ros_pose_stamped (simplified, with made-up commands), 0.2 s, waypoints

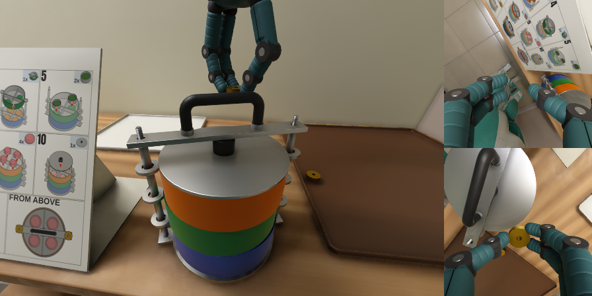R 456 -25 213, -1 -1 -100, 79 61 -1, 19, tips 0 -19 145, 12 17 147, -12 18 147. L 342 255 335, 0 0 -100, 76 -65 0, 25, tips 0 22 146, 12 -21 147, -12 -21 146. Base. Head -1 30. Camera 199 -1 261, 87 -1 -50, -1 -100 0
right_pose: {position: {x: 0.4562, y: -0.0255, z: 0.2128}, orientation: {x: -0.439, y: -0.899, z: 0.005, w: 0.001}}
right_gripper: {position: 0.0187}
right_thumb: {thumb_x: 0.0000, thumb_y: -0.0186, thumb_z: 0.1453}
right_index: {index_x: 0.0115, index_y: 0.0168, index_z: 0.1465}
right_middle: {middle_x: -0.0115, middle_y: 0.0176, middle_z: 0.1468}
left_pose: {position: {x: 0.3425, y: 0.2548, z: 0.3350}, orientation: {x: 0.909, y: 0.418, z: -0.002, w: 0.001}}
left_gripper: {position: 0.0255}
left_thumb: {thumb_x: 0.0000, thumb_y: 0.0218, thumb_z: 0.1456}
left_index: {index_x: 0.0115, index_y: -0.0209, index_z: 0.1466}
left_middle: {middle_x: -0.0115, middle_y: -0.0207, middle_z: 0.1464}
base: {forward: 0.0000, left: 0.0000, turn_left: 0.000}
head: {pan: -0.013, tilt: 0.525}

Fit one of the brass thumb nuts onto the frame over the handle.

right_pose: {position: {x: 0.4268, y: 0.0149, z: 0.2328}, orientation: {x: -0.363, y: -0.932, z: 0.005, w: 0.001}}
right_gripper: {position: 0.0049}
right_thumb: {thumb_x: 0.0000, thumb_y: -0.0121, thumb_z: 0.1430}
right_index: {index_x: 0.0115, index_y: 0.0109, index_z: 0.1446}
right_middle: {middle_x: -0.0115, middle_y: 0.0105, middle_z: 0.1448}
left_pose: {position: {x: 0.3417, y: 0.2542, z: 0.3359}, orientation: {x: 0.909, y: 0.418, z: -0.002, w: 0.001}}
left_gripper: {position: 0.0256}
left_thumb: {thumb_x: 0.0000, thumb_y: 0.0212, thumb_z: 0.1457}
left_index: {index_x: 0.0115, index_y: -0.0207, index_z: 0.1467}
left_middle: {middle_x: -0.0115, middle_y: -0.0205, middle_z: 0.1455}
base: {forward: -0.0001, left: 0.0003, turn_left: 0.000}
head: {pan: -0.010, tilt: 0.525}
